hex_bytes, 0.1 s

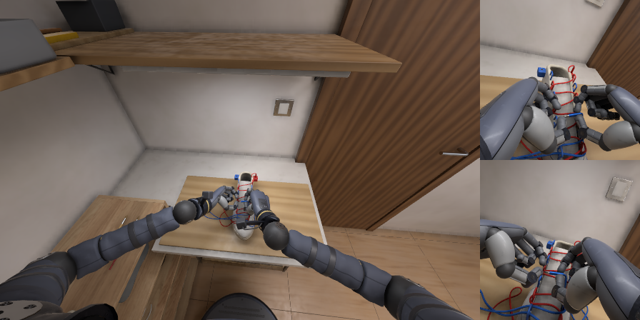R 20 578 348, -42 80 42, 13 -41 91, 0, tips 17 36 106, 19 53 108, 7 44 67, -10 41 59, -22 41 53. L -7 577 347, 82 57 -2, 0 -3 -100, 5, tips 18 -32 106, 18 -61 108, 7 -43 74, -10 -40 65, -21 -38 59. Base. Camera 1561, 0 70 71, 100 0 0

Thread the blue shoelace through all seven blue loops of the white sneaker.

7ED7E483582477C7CEFFF8008008008008008008008008008008008008008008007C17FA7F77E97E280CF19800800800800800800800800800800800800800800800800800800
